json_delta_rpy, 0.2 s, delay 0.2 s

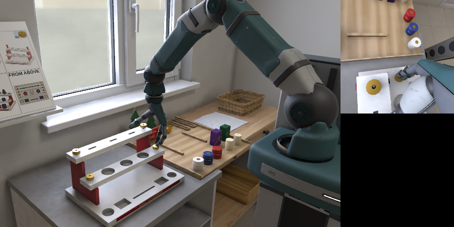R 51 -568 968, 41 -44 -80, -54 59 -60, 96, tips 15 -12 123, 24 106 124, 7 112 126. Base. Camera 763 197 1439, -70 -63 -35, -68 73 3

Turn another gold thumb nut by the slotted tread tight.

{"arm": {"position": {"x": 0.8, "y": 0.7, "z": 3.1}, "rotation": {"roll": 0.1, "pitch": 0.0, "yaw": -0.1}, "middle": {"middle_x": 1.2, "middle_y": -8.2, "middle_z": 1.1}}}
